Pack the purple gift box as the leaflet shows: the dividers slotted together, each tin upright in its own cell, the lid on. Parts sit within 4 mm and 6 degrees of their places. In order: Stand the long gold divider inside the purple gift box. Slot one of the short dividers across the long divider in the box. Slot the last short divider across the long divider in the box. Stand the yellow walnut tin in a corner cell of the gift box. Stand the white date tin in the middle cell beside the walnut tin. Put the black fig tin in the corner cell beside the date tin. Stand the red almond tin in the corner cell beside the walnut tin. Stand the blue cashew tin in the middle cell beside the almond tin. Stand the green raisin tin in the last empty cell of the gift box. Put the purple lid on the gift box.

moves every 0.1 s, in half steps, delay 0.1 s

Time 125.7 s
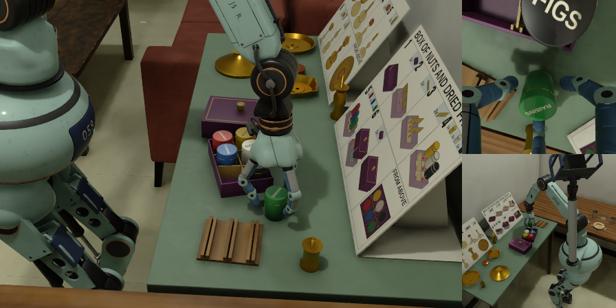C537 R519668435506599487600494498061t500461646i533520646m467519646e465537465

R496440503504502502500
R489446515505502503500
R476462533505502503500
R460480556507500503500
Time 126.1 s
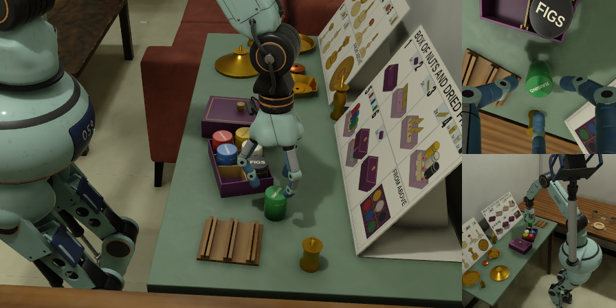C537 R517656437505599489600495497061t500461646i533520646m467519646e460529467

R447492575509502504500
R441500583509502504500
R439502586509502504500t500504500i497497500m503498500
R443502579509502504500t500505499i493496499m507496499
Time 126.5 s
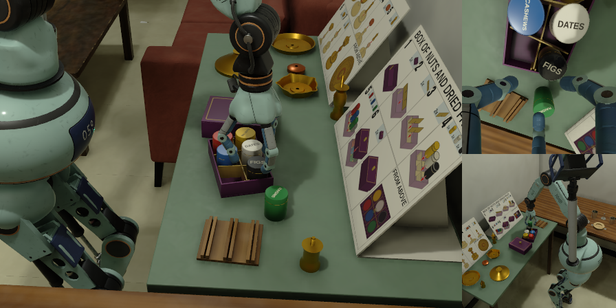C537 R507654452503600494600497495061t500461646i533520646m467519646e455522473

R450502567507502503500t500504500i497498500m503499500
R466502548507502503500t500508499i490494498m510495498
R478502532t500499501i500500501m500501501
R490500513t500499501i502501501m498501501
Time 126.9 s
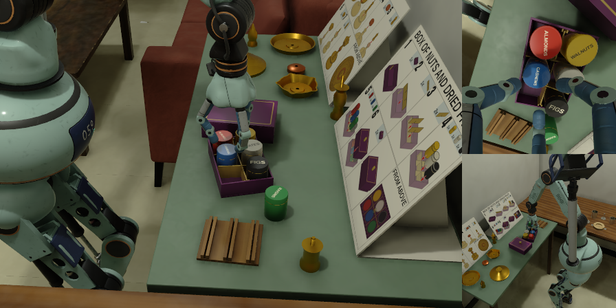C537 R496654466501600499600499494049t500467646i528516646m472516646e451517479

hold
R500500500t500499500
hold
R502502501
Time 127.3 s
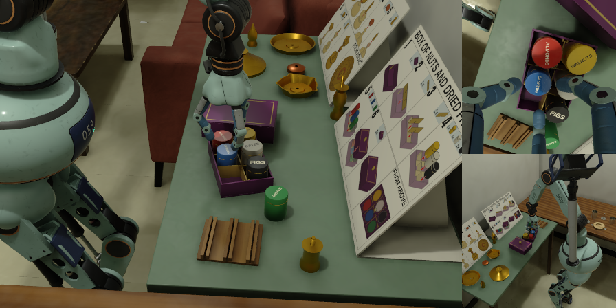C537 R495654468500600500600500493052t500466647i530517647m471517647e450517479

R501514503
R501526503
R501530503
R500528500t500505500i495497500m504497500
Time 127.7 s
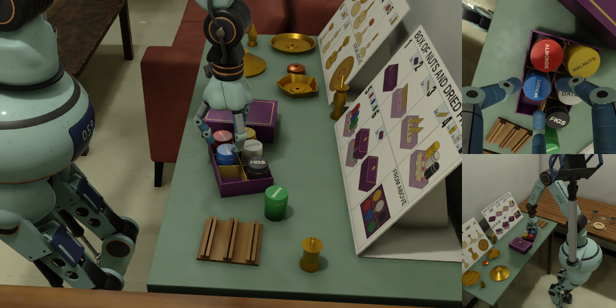C537 R495658469500600500600500493053t500465647i530517647m471517647e453518479

R500526500
R500522500t500505500m504498500
R500512500t500505500i496498500m504498500
Rt500505499i493496498m507497498
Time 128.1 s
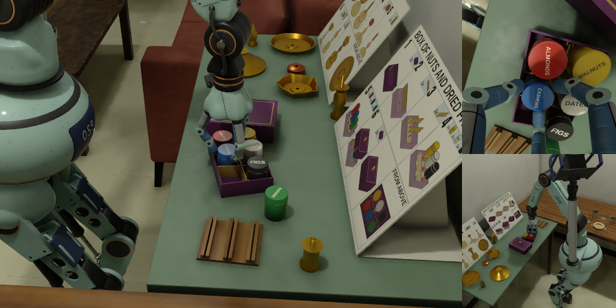C537 R495663469500600500600500494043t500470647i525514647m474515647e456522478

Rt500513495i483490492m517490492
Rt500520490i474485485m526484485
Rt500517493i479488489m521487489
Rt500517493i479488489m522486489
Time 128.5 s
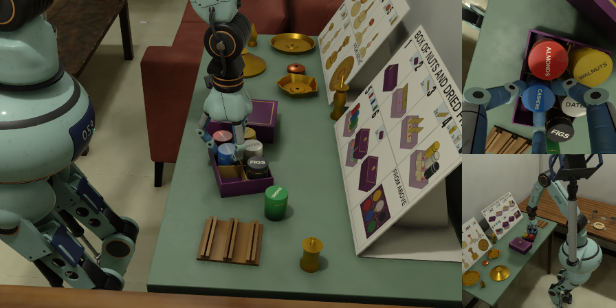C537 R495663469500600500600500493037t500473646i522513646m476514646e457522478

Rt500518492i477487488m523485488
R497500501
R496498503
R496498503i477488488
hold
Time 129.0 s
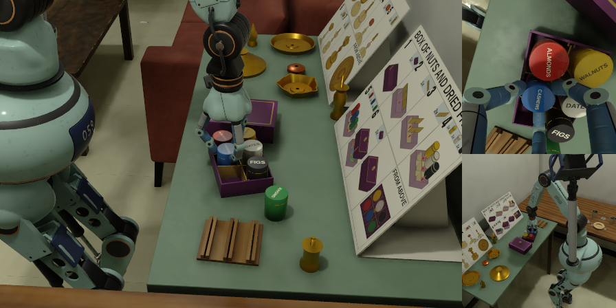C537 R494663469500600500600500493037t500473646i522513646m476514646e456522478

hold
hold
R499500497
R501500494
R502500492
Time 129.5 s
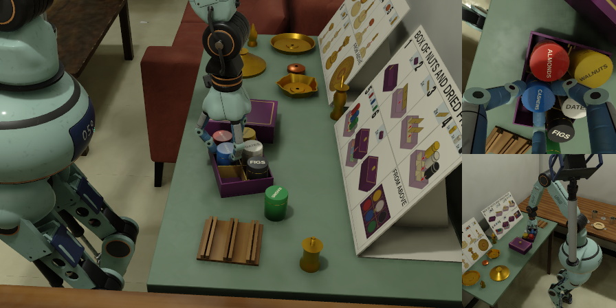C537 R494663469500600500600500494037t500473646i522513646m476514646e456522478

R502500492
hold
hold
hold
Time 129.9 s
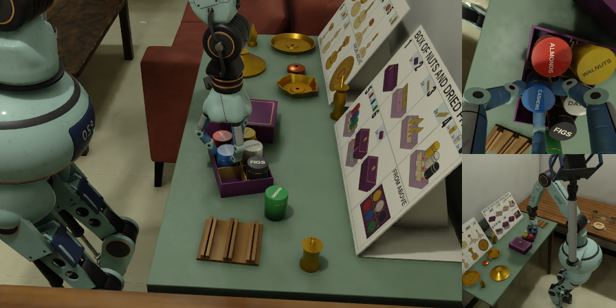C537 R494663467500600500600500494037t500473646i522513646m476514646e456522477

R499500502
R498500504
hold
Rt500514495i483490492m518488492
R500502500t500505499i494497498m506496498
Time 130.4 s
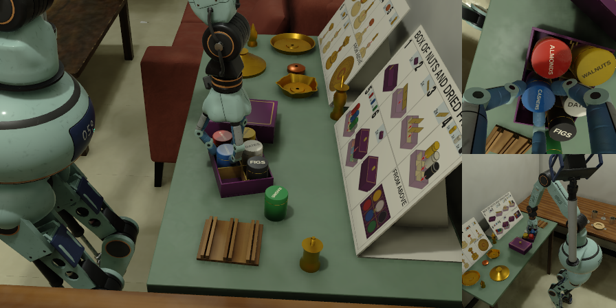C537 R494663468500600500600500493037t500473646i522513646m476514646e456522477

Rt500499500i501500500m499500500
Rt500497500i503502500m498502500
Rm498501500
hold
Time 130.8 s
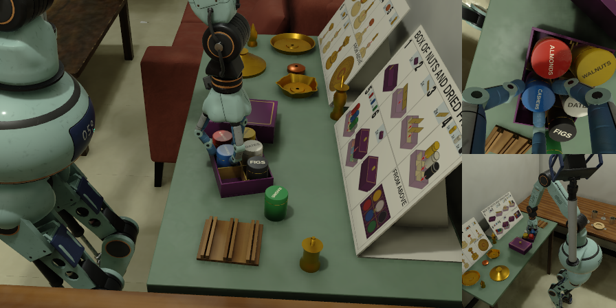C537 R494663468500600500600500493043t500470646i524514646m474515646e457522477

hold
Rt500499500i502501500
Rm499500500
Rt500499500i502501500
Rt500499500m499501500
R500496500i501501501
R500482500
R502466501499498502500t500493500i506503500m494503500
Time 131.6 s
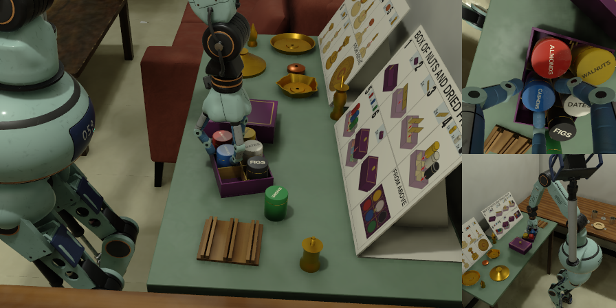C537 R494663468500600500600500494048t500468646i528516646m472516646e456522477

R513458506489496508500i506503500
R527462513475494515500
R551474519463492522500
R567486523458490524500
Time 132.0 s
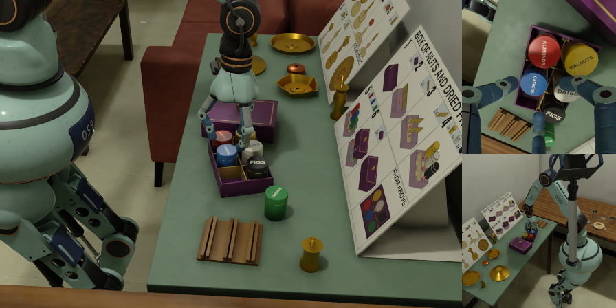C537 R498654469492599488600507497060t500462646i533519646m467519646e454519482

R557500520466492520500
R536512513479494512500
R515510505488498506500
R505504503
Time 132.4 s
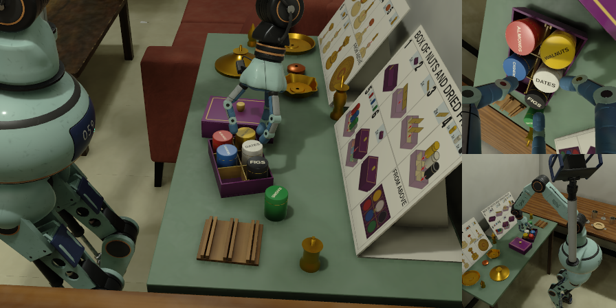C537 R508655472481592467598520499061t500461646i533519647m467519646e464528491

hold
hold
R501512498
R503524499
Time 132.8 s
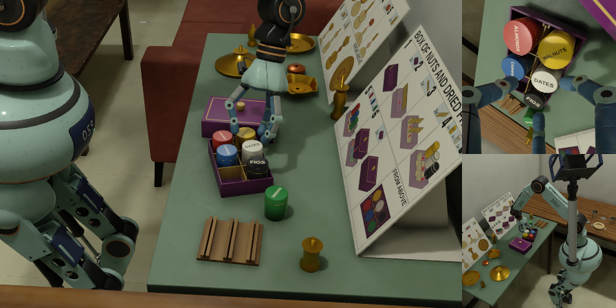C537 R508655473481592466598520499061t500461646i533519647m467519646e465529492

R501526498
R499522497
R496514494
R495508491
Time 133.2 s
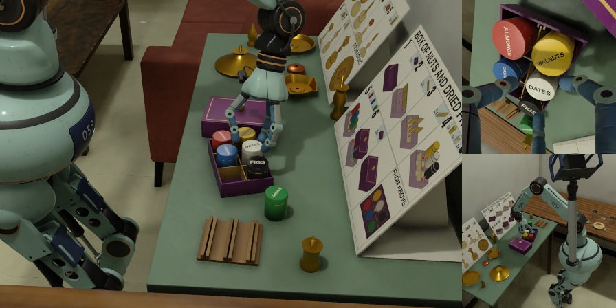C537 R508660472481592466598520499061t500461646i533519647m467519646e467533492

R494502490
R494500493
R497500496
hold
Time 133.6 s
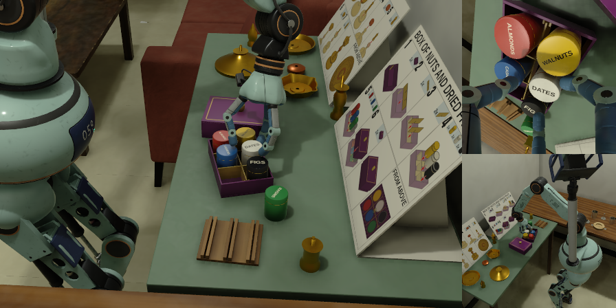C537 R507661470481592466598520499061t500461646i534519647m467519646e467533491

hold
R499500497
R497500496
R497500496
R499500497
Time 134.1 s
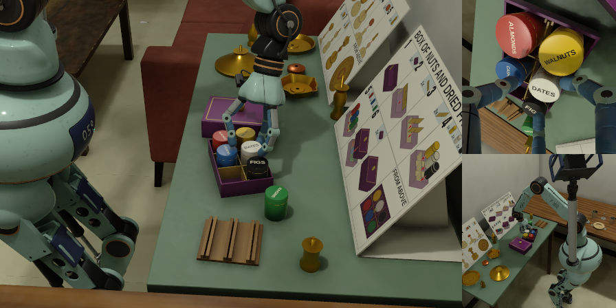C537 R507661470481592466598520499061t500461646i534519647m467519646e467532490

R499500497
hold
hold
hold
R502492505
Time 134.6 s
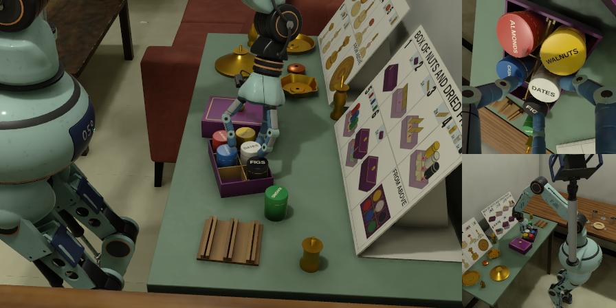C537 R507661469481592466598520499061t500461646i534519647m467519646e467532490

R506482507
R505470503503500499500
R505464489506500496500
R511476463512502494500
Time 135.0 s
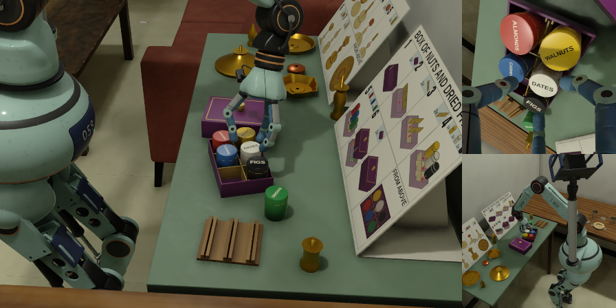C537 R508657470481592466598519499061t500461646i534519647m467519646e465530490

R519490436518504491500
R528502409525506485500
R532504391528506482500
R531506393528506482500
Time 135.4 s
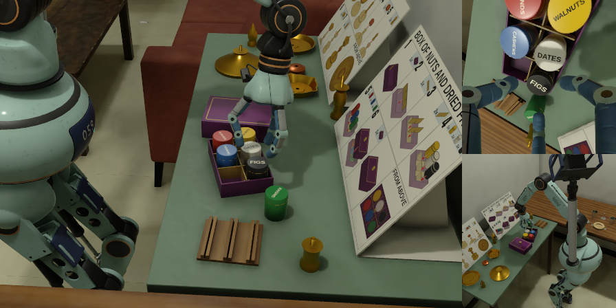C537 R512654458488597479599512498061t500461646i534519647m467519646e462528480

R527506406526504483500
R519504432517502488500
R512502457511502492500
R507500481
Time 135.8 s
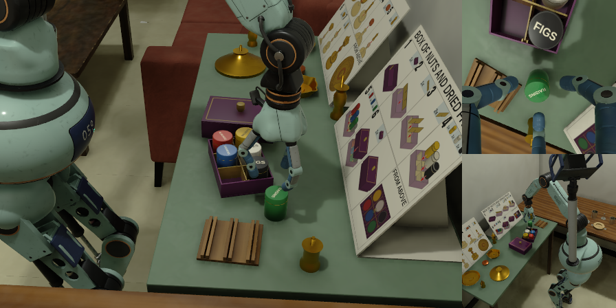C537 R518655438498600498600502496061t500461646i534519647m466519646e462532465

hold
hold
hold
hold
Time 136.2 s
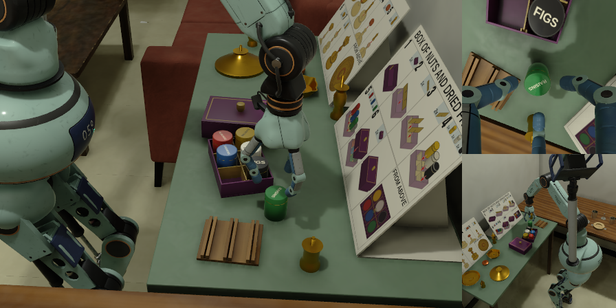C537 R519655436500600500600500496061t500461646i534519647m466519646e461532463

R498512499t500504500i496498500m504498500
R498524499500502500500
R500532500t500504500i496498500
R500534500i497498500m503498500
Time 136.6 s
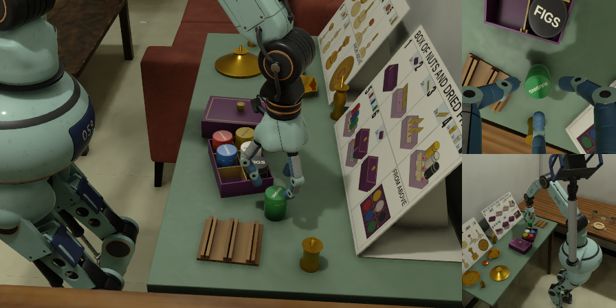C537 R518658436500600500600500495056t500464646i531518647m469518646e462534462

R500530500t500510498i487492496m512493496
R500522500t500504500i496498500m504498500
R499514502t500503501i497498501m503499501
Rt500502500i497498500m503499500
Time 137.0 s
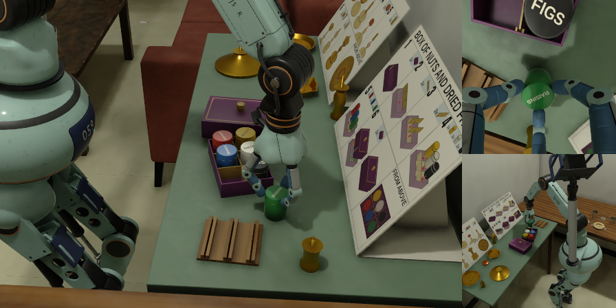C537 R519664436500600500600500495041t500470645i524514645m476514645e465538461

Rt500511496i485491494m515491494
Rt500520491i475486486m525485486
Rt500521490i474485484m526485485
hold
